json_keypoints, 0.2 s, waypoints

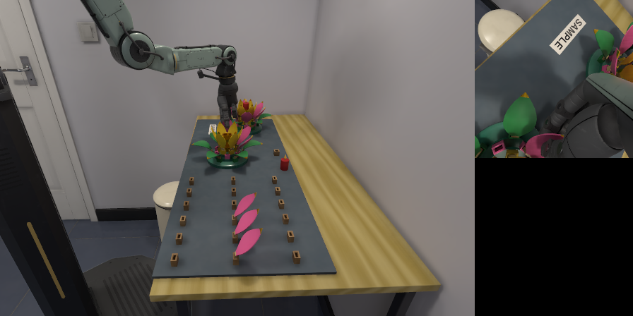R 567 -5 118, -26 -51 -82, 51 65 -57, 0, tips 19 47 149, 31 62 150, 8 63 150, -14 52 68. Base. Camera -52 -815 509, 56 68 -47, 77 -64 0
{"arm": {"points": [598.5, 56.1, 216.6, 561.6, -11.6, 124.1, 571.8, 1.4, 112.8], "thumb": [19.4, 46.7, 148.7], "index": [31.2, 62.4, 150.0], "middle": [7.6, 63.2, 149.7], "ring": [-14.2, 51.8, 67.9]}, "base": [0.0, 0.0, 0.000]}

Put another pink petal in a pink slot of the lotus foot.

{"arm": {"points": [598.5, 56.1, 208.6, 561.7, -11.6, 116.0, 571.8, 1.4, 104.7], "thumb": [20.3, 53.6, 146.4], "index": [29.9, 58.4, 148.4], "middle": [7.4, 60.2, 148.3], "ring": [-14.2, 51.9, 67.9]}}
